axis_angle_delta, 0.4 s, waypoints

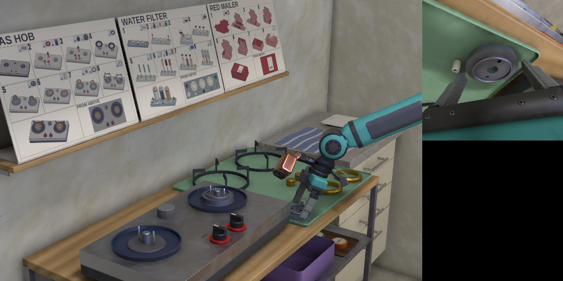R 592 253 30, 34 23 -91, -56 83 0, 104. Camera -75 1906 831, 49 -81 -31, -86 -51 0

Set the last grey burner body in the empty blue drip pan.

position: 0.0 0.0 -0.9; rotation: 0.41 -0.86 -0.29 0.1
